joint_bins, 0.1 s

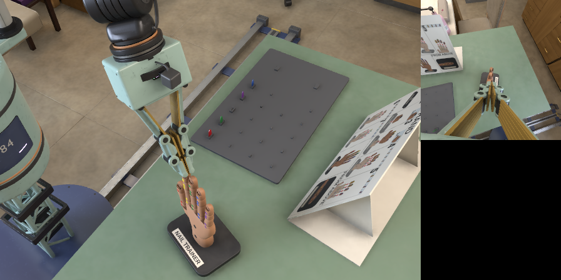R joints -17 26 138 -98 13 135, 623 101 273, 35 -13 -93, -37 -93 -1, 1. Torso joints 235. Base. Camera 972 -275 968, -37 51 -78, 84 55 -5

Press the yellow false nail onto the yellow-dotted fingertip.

128 129 128 125 128 131 0 128 128 128 128
